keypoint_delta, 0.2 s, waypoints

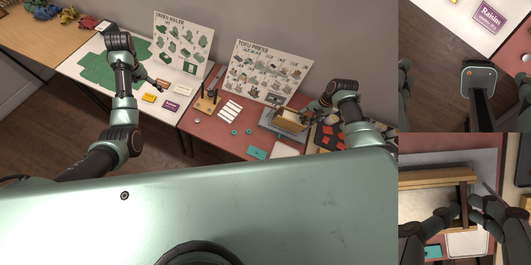R 552 692 369, 5 100 -4, 88 -7 -47, 9, tips 0 -14 145, 12 12 147, -12 13 146. L -253 567 452, 0 100 0, 99 0 11, 126, tips 0 75 145, 12 -74 147, -12 -74 147. Base. Camera 832, 0 92 39, 100 0 0

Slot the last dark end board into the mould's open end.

R500487500496501502504500498t500499500i500501499m500500500 B500500500
